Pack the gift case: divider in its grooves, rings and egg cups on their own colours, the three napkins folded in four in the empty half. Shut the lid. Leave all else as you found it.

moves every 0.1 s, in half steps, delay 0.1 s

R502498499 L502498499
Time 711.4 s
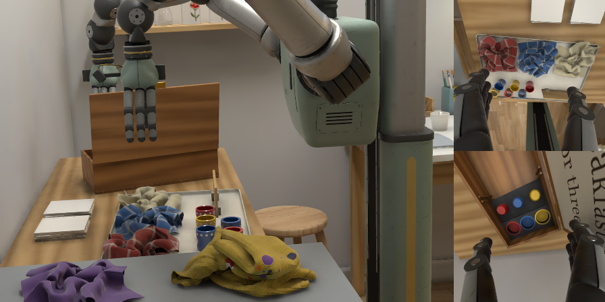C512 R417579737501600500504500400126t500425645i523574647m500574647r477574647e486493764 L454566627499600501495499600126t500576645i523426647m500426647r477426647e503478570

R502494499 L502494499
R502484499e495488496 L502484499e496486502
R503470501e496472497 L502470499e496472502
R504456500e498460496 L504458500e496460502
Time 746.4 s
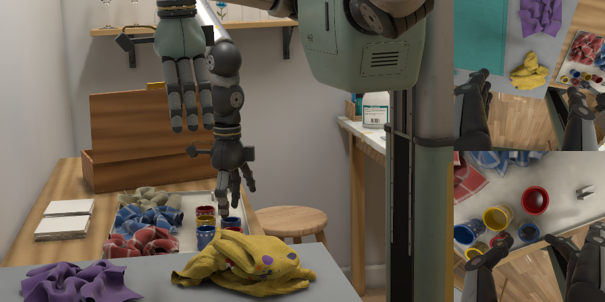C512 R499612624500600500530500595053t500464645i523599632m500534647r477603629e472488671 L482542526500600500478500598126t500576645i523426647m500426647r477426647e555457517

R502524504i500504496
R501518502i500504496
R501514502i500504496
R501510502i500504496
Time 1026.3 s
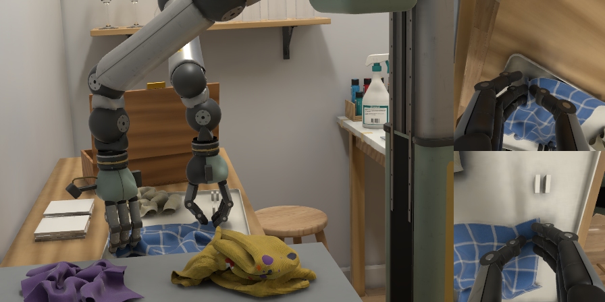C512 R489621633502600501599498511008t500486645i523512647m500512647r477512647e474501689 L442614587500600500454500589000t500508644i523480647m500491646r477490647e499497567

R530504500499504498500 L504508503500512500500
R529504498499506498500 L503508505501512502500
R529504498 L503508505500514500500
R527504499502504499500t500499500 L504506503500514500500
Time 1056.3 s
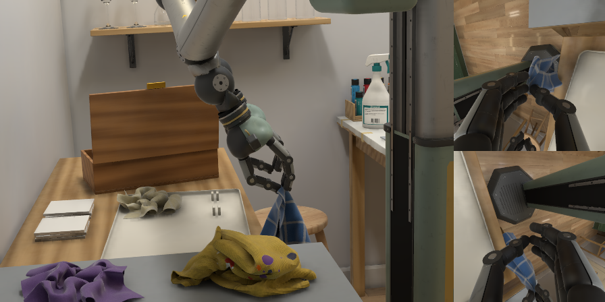C512 R523592635550587502587450504000t500492644i523510647m500507645r477510647e471496697 L522591594550587502413550496000t500509644i523490647m500492645r477490647e509487537

hold
hold
hold
R510500502 L508500502
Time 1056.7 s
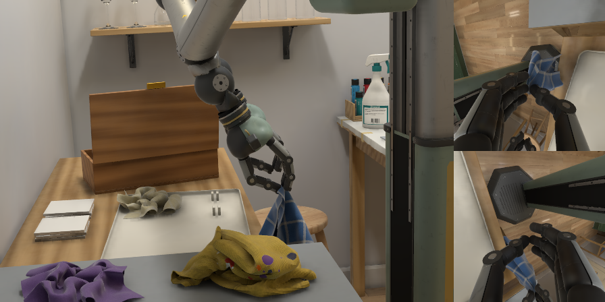C512 R523592635550587502587450504000t500492644i523510647m500507645r477510647e471496697 L522591594550587502413550496000t500509644i523490647m500492645r477490647e509487537

R519502501499500498500 L517502502501500497500
R530506502500500496500 L530504502
R538508502 L539506502501500497500
R538512502501500497500 L539510502500500496500
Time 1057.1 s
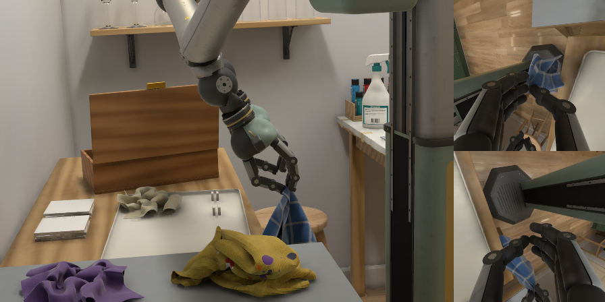C512 R526593635551586502586449504000t500492644i523510647m500507645r477510647e472498697 L525592594551586502414551496000t500509644i523490647m500492645r477490647e509488537

R533516503 L533516503
R522526504499500498500 L522526502
R509532504 L510532502
R501534502 L503534501
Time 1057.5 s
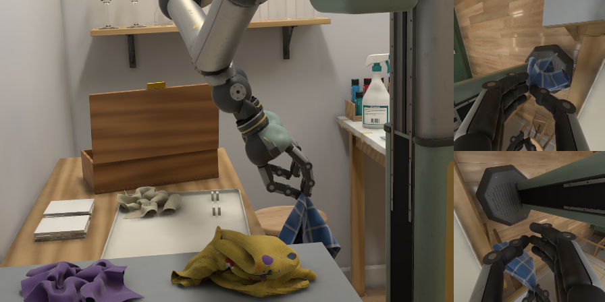C512 R533597636553585502585447504000t500492644i523510647m500507645r477510647e474502696 L532596594553585502415553496000t500509644i523490647m500492645r477490647e511492536

R496532500 L496532502
R482522501499500503500 L482520501499500503500
R468510499501500506500 L468510499501500506500
R459502499499500507500 L459502499499500507500
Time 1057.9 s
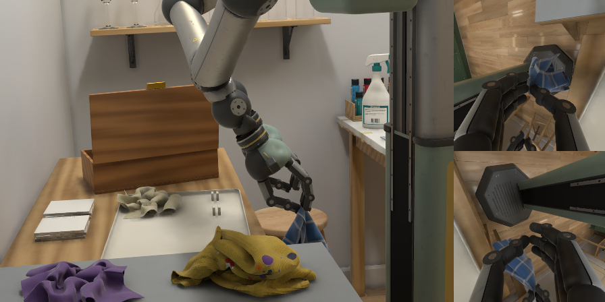C512 R531603636552585502585448504000t500492644i523510647m500507645r477510647e475505696 L530602594552585502415552496000t500509644i523490647m500492645r477490647e511495539

R456498499499500507500 L454500500499500507500
R453498500499500507500 L453498500499500507500
R453498500499500507500 L454498500499500507500e486484512
R453498500500500509500 L454498500500500509500
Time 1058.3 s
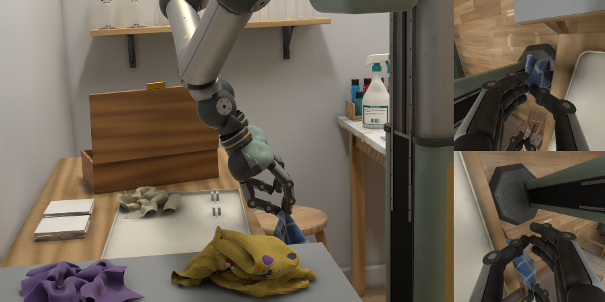C512 R521604635548588502588452504000t500492644i523510647m500507645r477510647e474502695 L520603594548588502412548496000t500509644i523490647m500492645r477490647e509494541

R454500500500500509500 L454500500498500510500
R453502498499500512500 L455504497499500512500
R455506497499500514500e493482490 L455506497500500513500
R456508499499500514500 L456508499499500514500
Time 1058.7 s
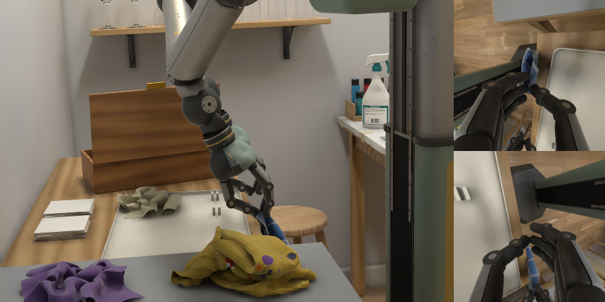C512 R510604635542591502591458504000t500492644i523510647m500507645r477510647e472499695 L509603594542591502409542496000t500509644i523490647m500492645r477490647e507491542

R456508499500500516500 L455508501498500517500
R456508499500500516500 L454508500500500516500
R457508500500500516500 L456508499500500516500
R454508500500500516500 L454510500500500516500
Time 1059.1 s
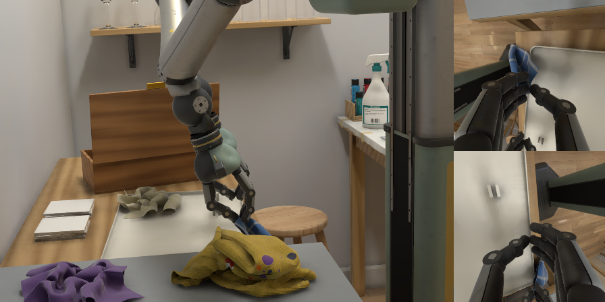C512 R500606634532595501595468504000t500492644i523510647m500507645r477510647e471496694 L499605593532595501405532496000t500509644i523490647m500492645r477490647e506490543

R456508499499500514500 L456510499500500516500
R458510498499500514500 L458510498500500516500
R459510499499500514500 L459510499499500514500
R462510500500500513500 L462510500499500512500
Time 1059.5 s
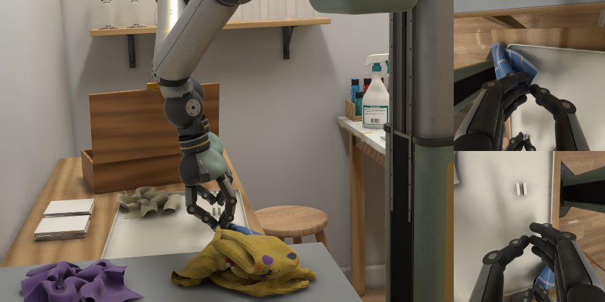C512 R490609634521598501598479505000t500492644i523510647m500507645r477510647e471495693 L489608592520598501402520495000t500509644i523490647m500492645r477490647e506490544

R462510500499500512500 L463510499498500510500
R465510498500500509500 L465512498498500510500
R466512500499500507500 L466512500500500509500
R466512500499500507500 L466512500500500509500
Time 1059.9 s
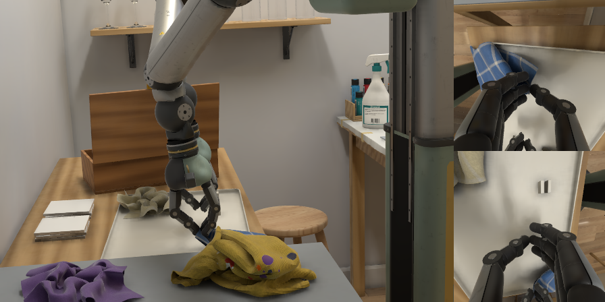C512 R481611633513599501599487505000t500492644i523510647m500507645r477510647e471495692 L480611592513599500401513495000t500509644i523490647m500492645r477490647e505491546

R466510500498500510500 L466512500500500509500
R467510497498500510500 L468510499500500509500e490502519
R468510499500500509500 L470510498500500509500e490502519
R475508500 L474508498499500507500e494506514
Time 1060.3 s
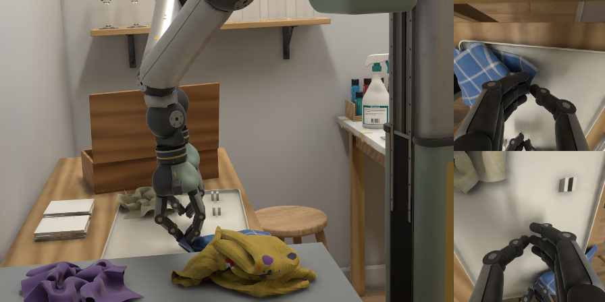C512 R473614633507600500600493505000t500492644i523510647m500507645r477510647e471496691 L472614592507600501400507495000t500509644i523490647m500492645r477490647e504492549

R485504501500500504500 L484504500
R494502501 L494500501499500503500
hold
hold
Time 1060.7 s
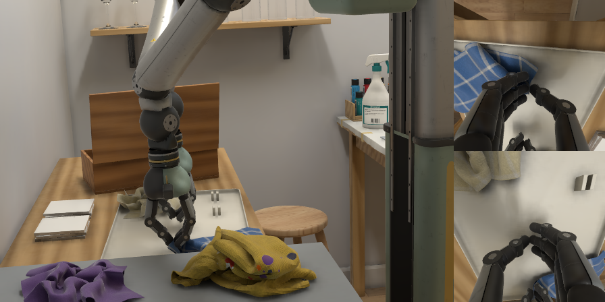C512 R469616633504600500600496505000t500492644i523510647m500507645r477510647e471496690 L468615592504600500400504495000t500509644i523490647m500492645r477490647e503493551

L502498499
Lt500490495m500508496
Lm500509496
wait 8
R503492501t500494501i500503500m500506501r500503500 L500498500500502500500
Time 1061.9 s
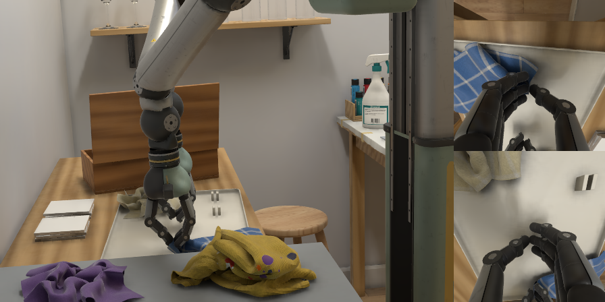C512 R469616633504600500600496505000t500492644i523510647m500507645r477510647e471496690 L468615591503600500400503495000t500508644i523490647m500492645r477490647e503493551

R503488501t500490501i500507500m500510501r500507500 L498498501500504500500
R504484500t500487501i500510500m500512501r500510500 L494496501500508500500
R505480502t500489501i500509500m500510501r500509500 L490496498501510502500
R505478502 L489496497501510502500
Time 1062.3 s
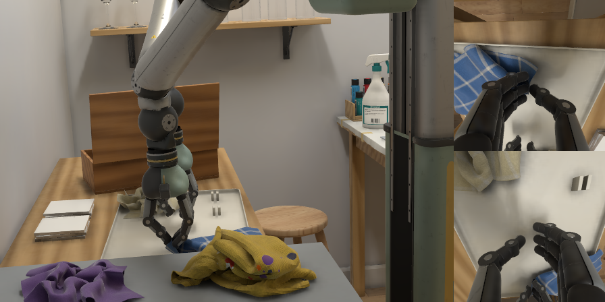C512 R469613633504600500600496505016t500483645i523517647m500516646r477516647e471495690 L466615592503600500400503500000t500508644i523490647m500492645r477490647e503493551

R507478501500502500500t500496500 L490496498499512503500
R505482497500506500500 L488494499499512503500
R505488497500510500500 L488494499500512500500
R505494497500512500500e500496496 L488496499500512500500
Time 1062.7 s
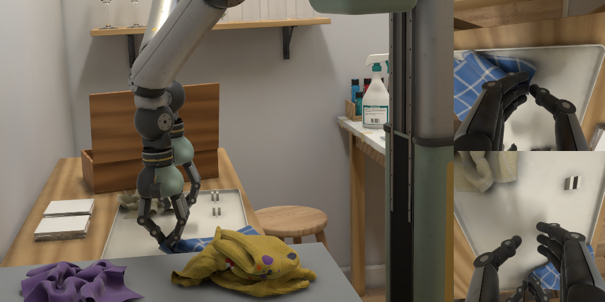C512 R470610632503600500600497502025t500478645i523521647m500520647r477521647e470493692 L464614591502600500400502508000t500508644i523490647m500492645r477490647e502491552

R504494495500514500500 L488496499501512502500
R504494495499514503500 L490494498501510502500
R506494494501514502500 L492494498501510502500
R506494494500512500500 L490496498499512503500
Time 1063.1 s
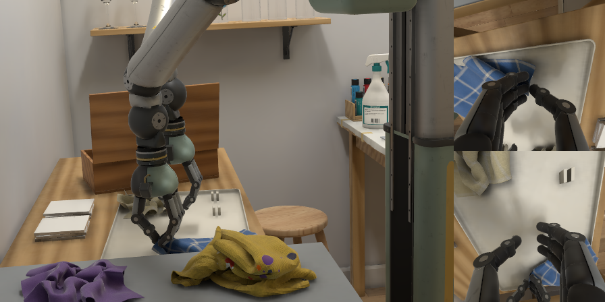C512 R471609631503600500600497491025t500477645i523521647m500520647r477521647e470492691 L461613591501600500401501517000t500508644i523490647m500492645r477490647e501490554

R504494495500512500500 L490496498498512501500
R505494497500514500500 L490496498500512500500
R504494495500514500500 L488496499501512502500
R504494495501514502500 L488496499501510502500
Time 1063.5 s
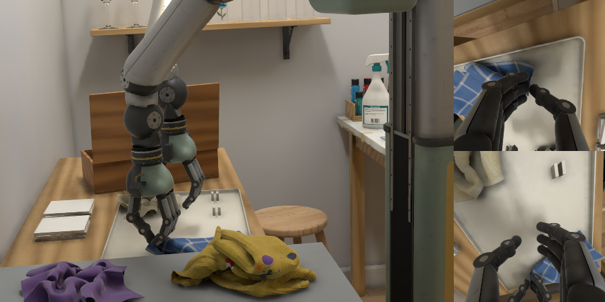C512 R471608630503600500598497481025t500477645i523521647m500520647r477521647e470493691 L458613590501600500403501526000t500508644i523490647m500492645r477490647e500489555

R504492495499512503500 L487496498501510502500
R506492494498512501500 L486498499500512500500
R504494495500514500500 L484498500500512500500
R504494495500514500500 L484498500500512500500
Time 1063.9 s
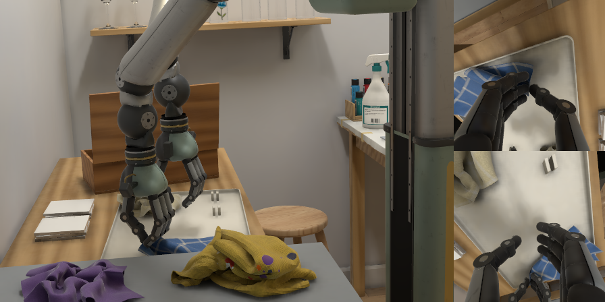C512 R472606629502600499596498472025t500477645i523521647m500520647r477521647e470494691 L455613590500600500406500534000t500508644i523490647m500492645r477490647e499489557

R504494495501514502500 L484498500498512501500
R504494495501514502500 L484500500498510501500e501514515
R504494495500512500500 L484500500500510500500e501518515
R504494495500512500500 L485500497500512500500
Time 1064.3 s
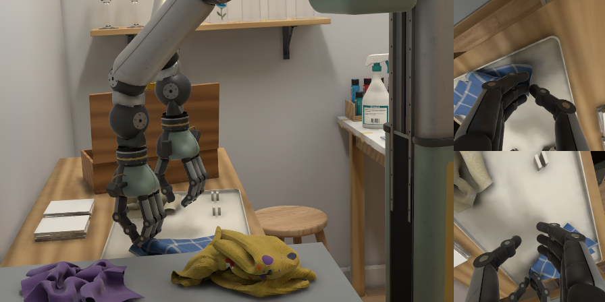C512 R472605628501600500593499462025t500477645i523521647m500520647r477521647e471494691 L451613589500600500409500541000t500508644i523490647m500492645r477490647e498490560

R504494495500514500500 L484500500500512500500
R506494494500514500500 L486500499500512500500
R504494495501514502500 L485500501501512502500
R504494495501512502500 L484498500501510502500
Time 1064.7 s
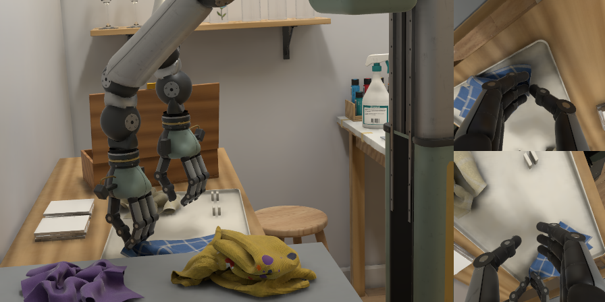C512 R473604626501600500588499453025t500477645i523521647m500520647r477521647e471495690 L447613589500600500413500550000t500508644i523490647m500491645r477490647e498491563

R504494495500512500500 L486500499500510500500
R504494495498514501500 L484500500500512500500e499518528
R505494497498514501500 L484498500500512500500e499522528
R505492497500514500500 L484498500500512500500e502520529
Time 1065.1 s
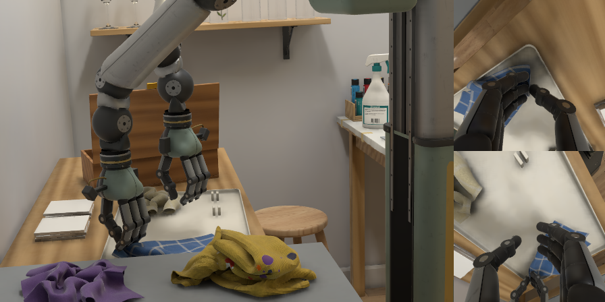C512 R474604625500600499583499444025t500477645i523521647m500520647r477521647e471496690 L443614589500600500418500557000t500508644i523490647m500491645r477490647e497493567

R504492495501512502500 L487500500500512500500m500509496e501518531
R504494495501510502500 L490498498498508501500e501516527
R504496498500508500500 L493496499498504501500
R502498499
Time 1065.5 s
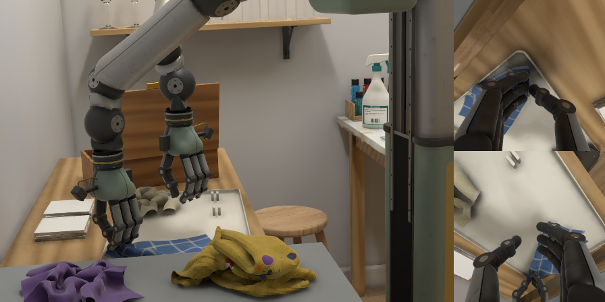C512 R474602624500600500578500437025t500477645i523521647m500520647r477521647e471496689 L440614589500600500422500563000t500508644i523490647m500491645r477490647e498496572

L503498501500502500500
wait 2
R503498501
hold
L505498497
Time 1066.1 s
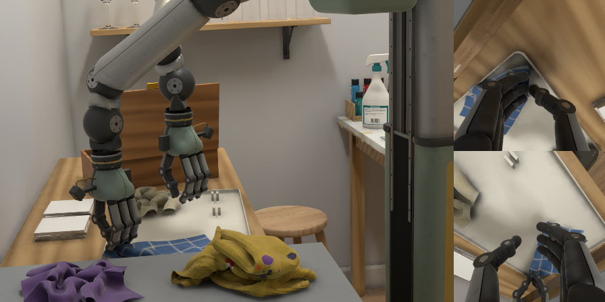C512 R474602624500600500577500437025t500477645i523521647m500520647r477521647e472496689 L439614589500600500423500564000t500508644i523490647m500491645r477490647e498496573

hold
L504496500
hold
hold
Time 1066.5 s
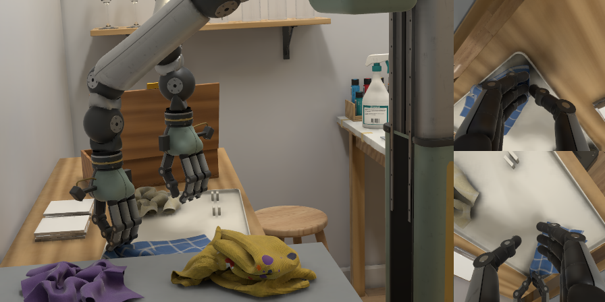C512 R474602624500600500577500437025t500477645i523521647m500520647r477521647e472496689 L439614588500600500423500563000t500508644i523490647m500491645r477490647e498496572

L504498500
hold
Lm500509496
hold
hold
hold
hold
hold
hold
hold
hold
hold
hold
hold
hold
hold
hold
hold
hold
hold
hold
hold
hold
Lm500509496
hold
hold
hold
hold
hold
hold
hold
hold
hold
hold
hold
hold
hold
hold
hold
hold
hold
hold
hold
hold
Lm500509496
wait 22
Lm500509496
hold
hold
hold
hold
hold
hold
hold
hold
hold
hold
Re495484491
R502498499e490462478
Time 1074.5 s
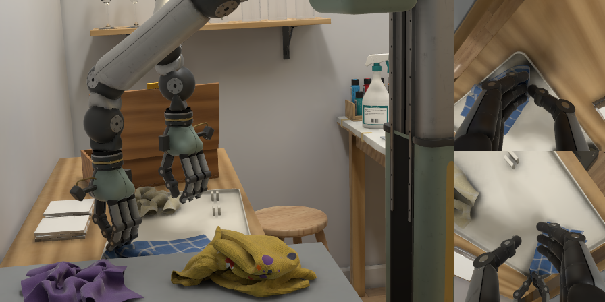C512 R474602624500600500577500437025t500477645i523521647m500520647r477521647e472496689 L439614588500600500423500563000t500506643i523490647m500489646r477490647e498496572

Re488450470
Re491448466
R503498501e495450464
Re497450465
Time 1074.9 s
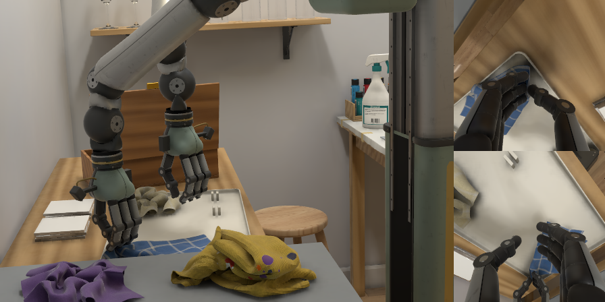C512 R474602624500600500577500437025t500477645i523521647m500520647r477521647e469487684 L439614588500600500423500563000t500506643i523490647m500489646r477490647e498496572

Re501452459
R504498498500502500500e503466464 Lm500509496
R510500493502506499500e506494477
R519504485503510496500e507518487
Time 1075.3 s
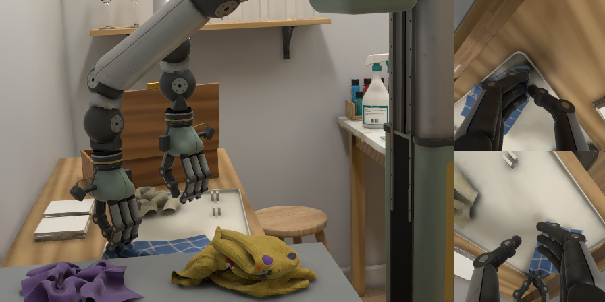C512 R475602624500600500577500436025t500477645i523521647m500520647r477521647e469477676 L439614588500600500423500563000t500506643i523490647m500489646r477490647e498496572

R526506477503514494500
R532508471504516491500
R534508470507518492500
R535508468507520492500
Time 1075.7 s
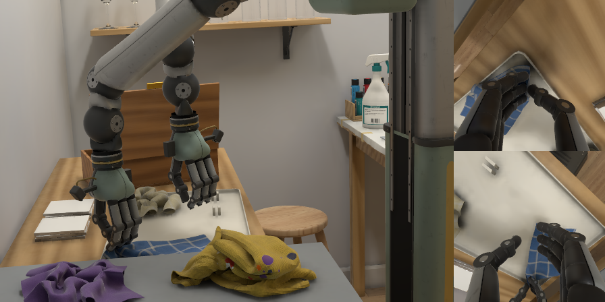C512 R480604619506600503569498428025t500477645i523521647m500520647r477521647e471481672 L439614588500600500423500563000t500506643i523490647m500489646r477490647e498496572

R534508470507520492500
R532508471505518493500
R532508471505518493500
R532508471505518493500
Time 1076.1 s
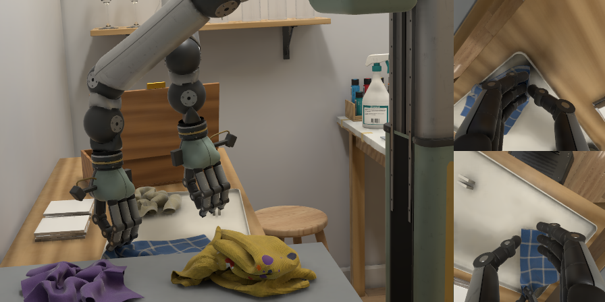C512 R487606612512599507558499419025t500477645i523521647m500520647r477521647e475486665 L439614588500600500423500563000t500506643i523490647m500489646r477490647e498496572

R534508470505518493500
R533508473507518492500e527516465
R534510470506518490500e529510457
R529508473505518493500e527506465
